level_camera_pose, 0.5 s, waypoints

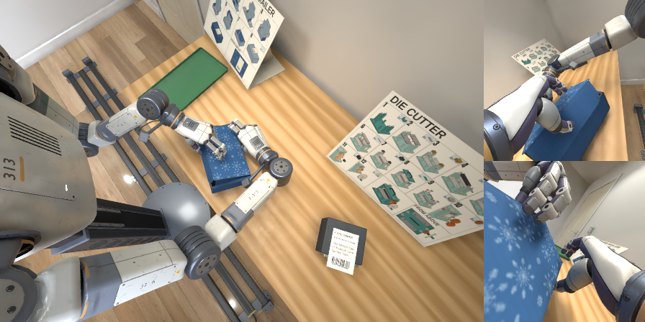R -63 714 329, -42 73 53, -40 -68 62, 64, tips 18 7 125, 24 86 125, 6 86 125, -10 40 67, -21 39 59. L -150 659 238, 24 91 -35, -91 33 24, 67, tips 8 -7 124, 24 -89 126, 6 -89 125, -10 -41 66, -22 -39 59. Base. Camera 798, -6 95 31, 100 7 0
R484678332458573553460432562064t500500500i500500500m500500500r500500500l500500500 L462665310524591465409533524067t500500500i500500500m500500500r500500500l500500500 B500500500

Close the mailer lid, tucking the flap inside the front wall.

R483679332457573553462432563050t513506499 L464663310525590465409534524052t498491499m500499500l500500499
